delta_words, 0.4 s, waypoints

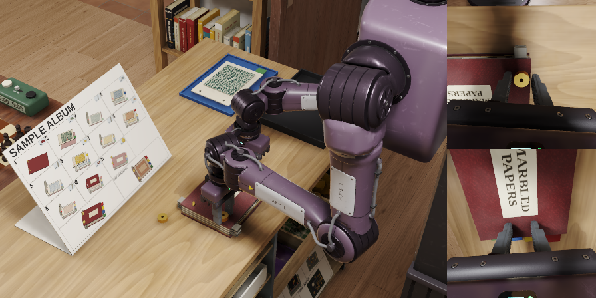R 57 1154 1256, 0 100 0, -82 0 57, 30. L -4 1148 1085, 0 100 0, -64 0 -77, 33. Base. Camera 1204, 0 65 76, 100 0 0

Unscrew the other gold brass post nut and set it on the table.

R right 1 down 3 tipaway 0 open 1 L right 0 cw 51 B500500500
